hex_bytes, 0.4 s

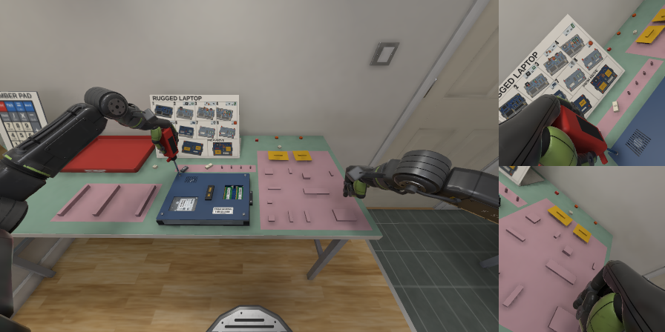R 303 411 326, 0 100 -1, 1 1 100, 0, tips 21 44 80, 17 46 124, 6 43 75, -10 41 66, -23 39 59. L -292 352 496, 2 100 0, -34 1 -94, 35, tips 15 -21 124, 22 -72 125, 4 -71 125, -13 -65 122, -28 -68 109. Base. Head 0 42. Camera 1320, 0 67 74, 100 0 0

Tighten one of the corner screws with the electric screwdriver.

800800800800800800FFF800800800800800800800800800800800800800800800800806807800800800C91800800800800800800800800800800800800800800800800800800800800
